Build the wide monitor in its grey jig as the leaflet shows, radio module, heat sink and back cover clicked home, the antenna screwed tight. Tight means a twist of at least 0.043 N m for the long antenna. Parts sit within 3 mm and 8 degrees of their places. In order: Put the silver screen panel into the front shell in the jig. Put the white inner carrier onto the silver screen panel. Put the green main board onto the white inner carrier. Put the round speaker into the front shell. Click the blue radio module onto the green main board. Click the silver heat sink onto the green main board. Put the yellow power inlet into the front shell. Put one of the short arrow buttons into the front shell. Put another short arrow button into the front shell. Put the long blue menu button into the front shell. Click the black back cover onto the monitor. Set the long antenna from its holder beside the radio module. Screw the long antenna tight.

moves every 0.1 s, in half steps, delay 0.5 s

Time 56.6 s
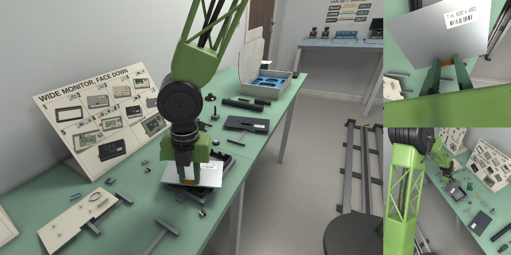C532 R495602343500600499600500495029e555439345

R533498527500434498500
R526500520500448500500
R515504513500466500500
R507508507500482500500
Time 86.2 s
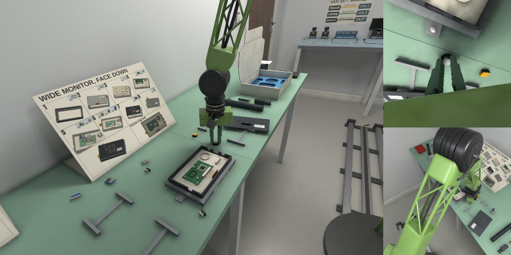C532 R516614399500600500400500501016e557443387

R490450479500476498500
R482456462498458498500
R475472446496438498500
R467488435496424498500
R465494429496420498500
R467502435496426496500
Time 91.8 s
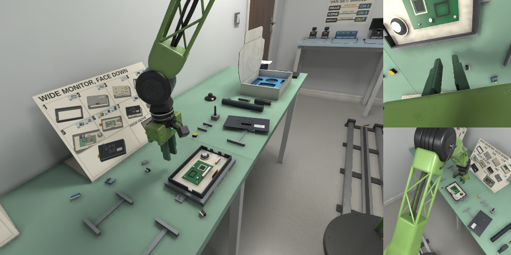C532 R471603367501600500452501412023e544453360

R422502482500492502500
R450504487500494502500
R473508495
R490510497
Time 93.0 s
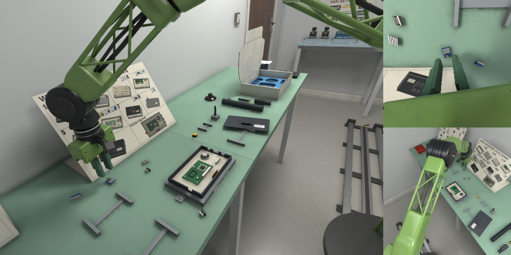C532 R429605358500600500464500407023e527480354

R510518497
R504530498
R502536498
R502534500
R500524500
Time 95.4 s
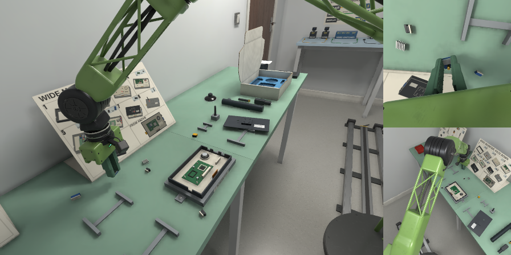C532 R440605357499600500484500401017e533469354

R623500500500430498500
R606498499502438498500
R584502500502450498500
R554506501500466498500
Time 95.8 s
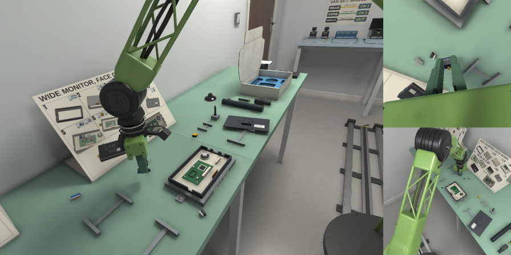C532 R469604357499600500540500408017e544452354

R530512501500480498500
R512514501
R504512500
hold
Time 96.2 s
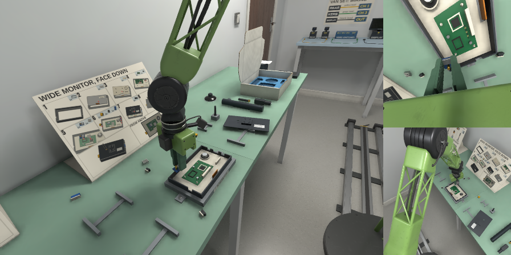C532 R492604357499600500576501435017e553442354

hold
hold
hold
hold
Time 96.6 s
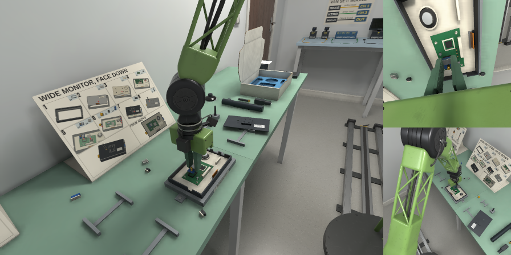C532 R496606357500600500581500442017e553442355

hold
R498504500
R498506498
R498508498
R498508496
R498508498
R500506500
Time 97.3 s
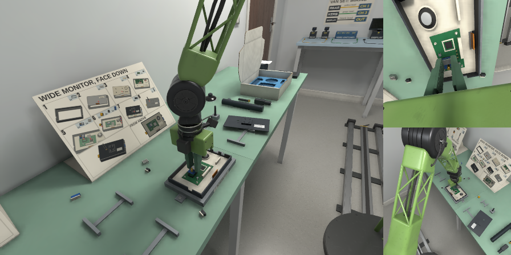C532 R496607357500600500581500442017e552443355

R500504500
R500508500
R500512500
R500516500
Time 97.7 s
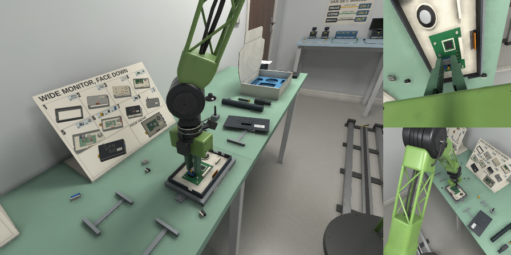C532 R495609357500600500581500442017e551444354

R500516500500500500500
hold
R500508500
R500500500
R500496500
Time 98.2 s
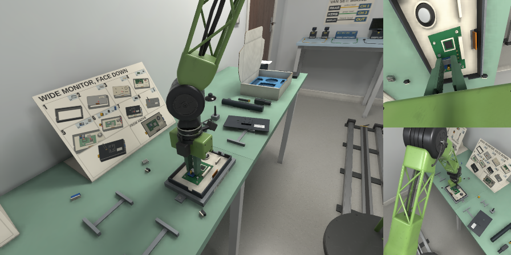C532 R495609357500600500581500442017e551444355

R500494500
R500494500
hold
hold
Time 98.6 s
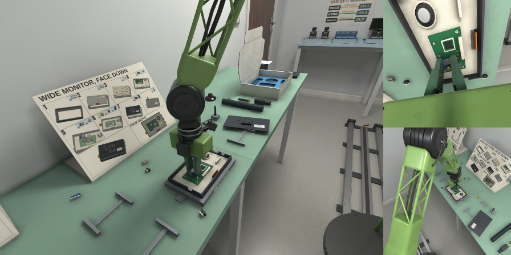C532 R495609357500600500581500442017e551444355

hold
hold
R500504500
R500506500500500500510
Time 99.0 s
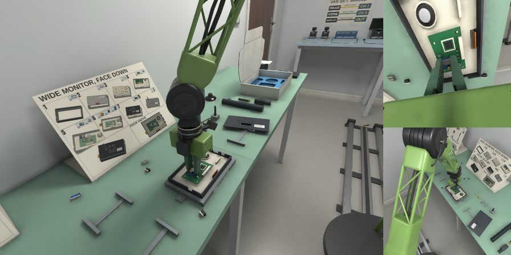C532 R495608357500600500581500442017e552444355

R500504500500500500505
hold
hold
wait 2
R500492500
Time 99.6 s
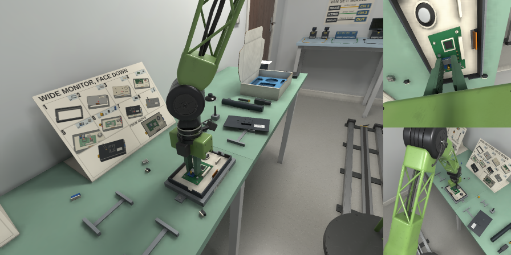C532 R495609357500600500581500442024e551444355

R498480500500502500500
R494470503500508500500
R487468507500518500505
R471480515500538500500
R456492522500558500500
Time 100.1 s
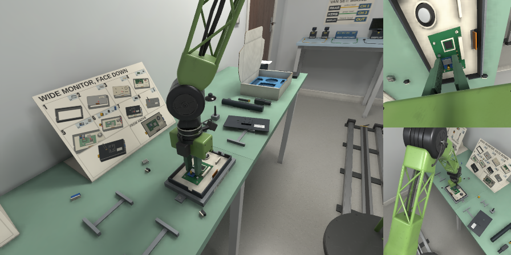C532 R495608357500600500581500442022e551444355

R443500530500574500500
R433500535500582500500
R429500537500584500500
R427502537500584500500
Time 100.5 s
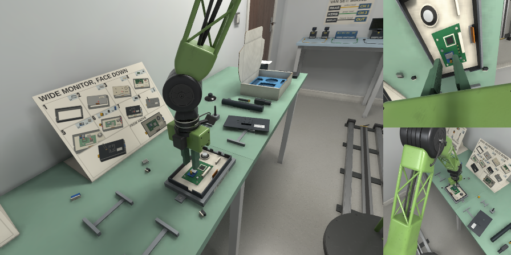C532 R492602359500600500572500430027e554441355

R427502535500586500500
R427500537500586502500
R429500537500586502500
R431500535500584502500
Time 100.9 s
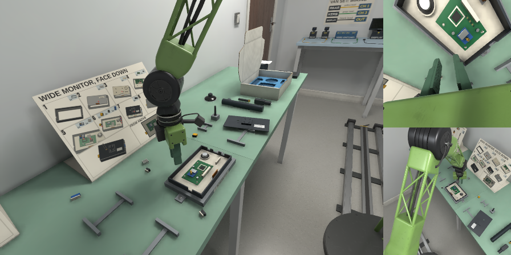C532 R479602366500600500522500402027e549447360

R441504530500576500500
R452508525500564500500
R468516517500544502500
R481524508500524502500
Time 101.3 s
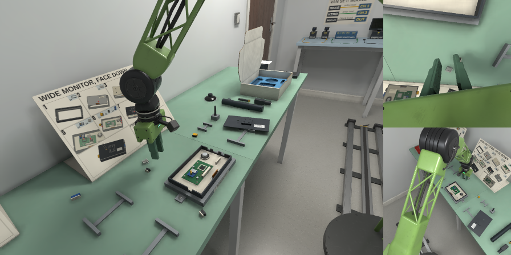C532 R463602374500600500459500409027e543455365

R494522503500510500500
R498516500
hold
hold
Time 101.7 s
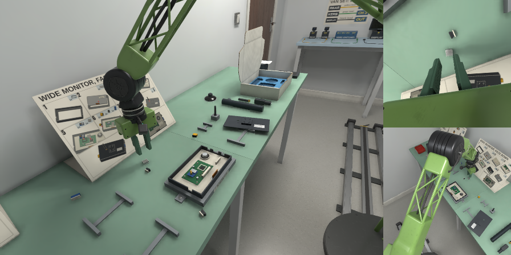C532 R453604379500600500422500437027e538463368

R500500500
hold
hold
hold
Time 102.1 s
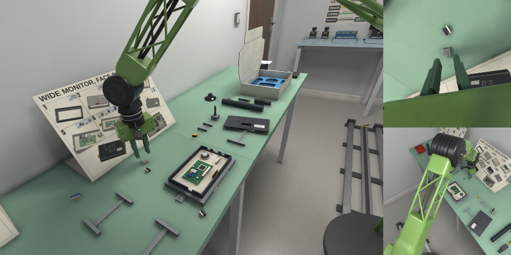C532 R452607379500600500420500440027e536466368

R503506494500502500500
R507512489
R507524491
R504532498500502500500
R500530500
R500518500500500500483
R500508500
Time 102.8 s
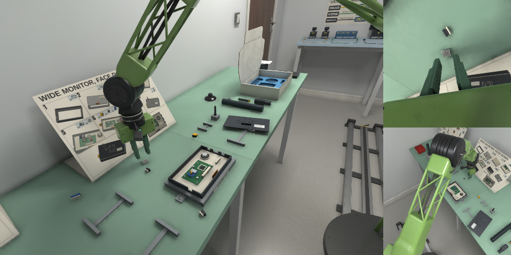C532 R453609378500600500419500441027e536466367

hold
hold
hold
hold
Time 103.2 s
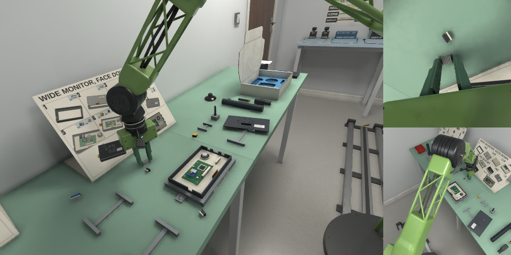C532 R453614378500600500419500441021e534469367

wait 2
R502492500
R504482498
R514460495500498500500
R527446491500494500500
R553444483500488500500
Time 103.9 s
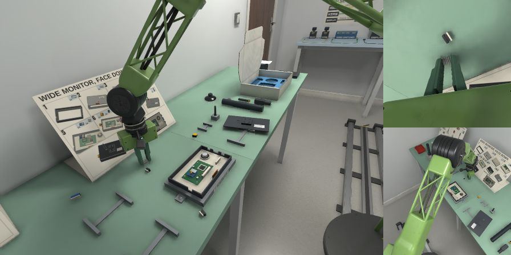C532 R453614378500600500419500441017e534469367

R580460474500484500500
R603480466500482500500
R617492462500480500500
R621498460500478498500
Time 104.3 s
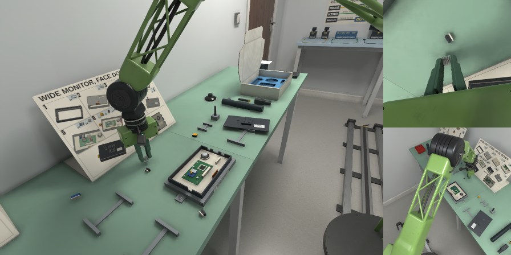C532 R456607377500600500420500440017e538463367

R619500460500478498500
R603504466500480498500
R582508474500484498500
R553520483500488498500
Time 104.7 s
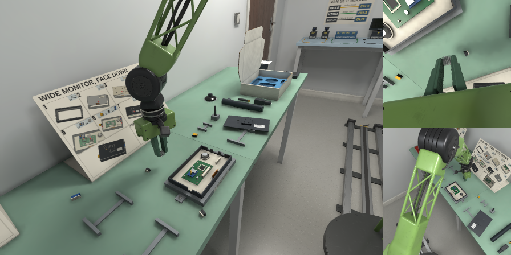C532 R476602370499600500429499430017e549448363

R529526489
R512524495
R504514500
R500506500
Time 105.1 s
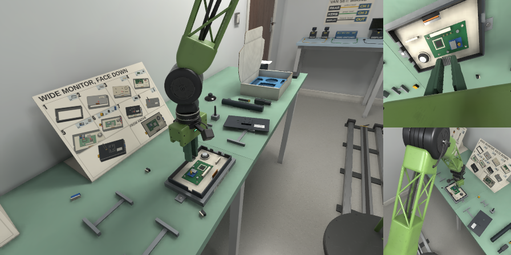C532 R498602363499600500440500420017e556439358

hold
hold
hold
hold
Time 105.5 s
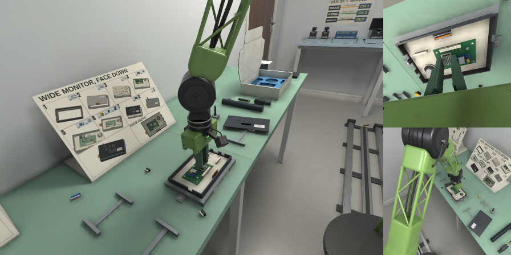C532 R502607361500600500442500419017e555440358

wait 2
R502502500500498500500
R502506500
R500508502
R496510502
R498510502
R500510500
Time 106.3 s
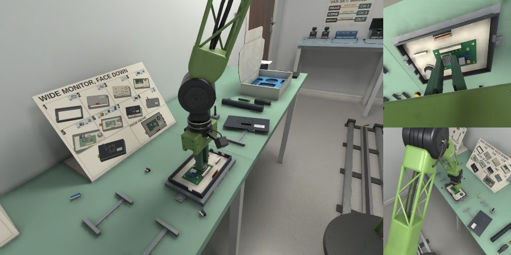C532 R502607361500600500442500418017e554441358

R500512500
R500514500
R500516500
R500512500
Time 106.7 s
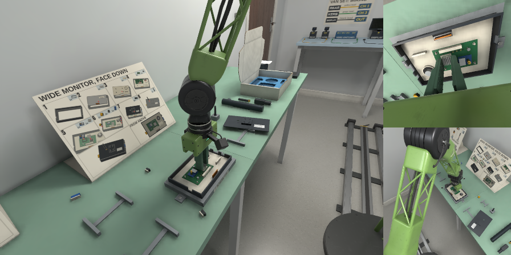C532 R502609362500600500442500418017e553442358

R500506500
R500500500
R500498500
R500494500
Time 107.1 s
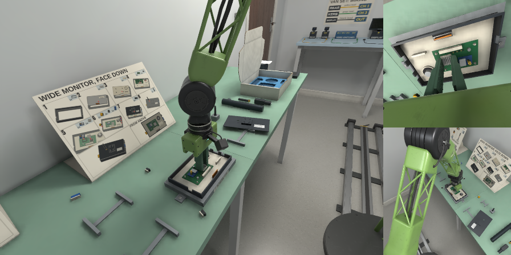C532 R502609362500600500442500418017e553442358

hold
hold
hold
hold
hold
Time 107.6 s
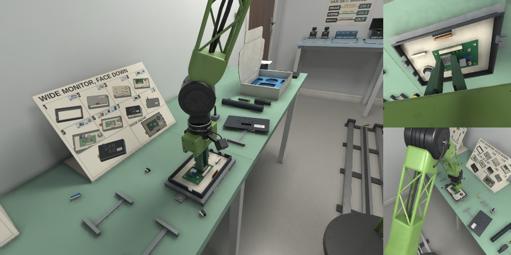C532 R502609362500600500442500418017e554442358

R500502500
R500506500500500500510
R500504500500500500504
hold
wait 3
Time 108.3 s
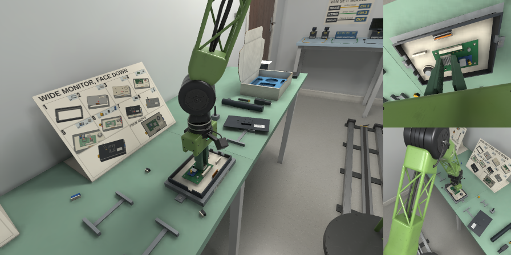C532 R502609362500600500442500418017e553442358

hold
R500490500
R500478500500500500505
R499470506500498500500
R498470516
